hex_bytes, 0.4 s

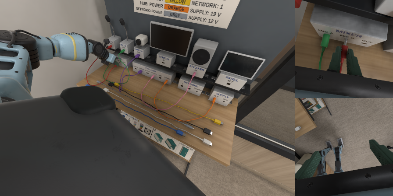R 417 208 -45, 0 100 0, 71 0 -70, 110. L -216 474 705, 30 81 50, 86 -1 -51, 14. Base. Head 44 50. Camera 515, 0 77 64, 100 0 0

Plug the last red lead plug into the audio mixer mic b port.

80080080080080080000089D802876805824800FFF7FE800802800800
